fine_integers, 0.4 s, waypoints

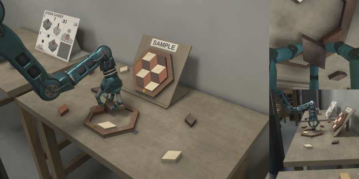R 445 148 69, -13 20 -97, -53 82 23, 47, tips 0 -32 151, 28 16 152, -27 16 152. Base. Camera 307 -878 747, 21 83 -51, 96 -27 -4
44492,14755,6932,8637,-29308,-3462,4736,0,-3213,15146,2829,1633,15202,-2697,1557,15175,0,0,0

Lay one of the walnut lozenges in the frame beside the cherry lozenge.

44461,14705,4649,8635,-29305,-3463,3250,0,-2513,14903,1629,1033,14802,-1697,1357,14875,-9,0,1
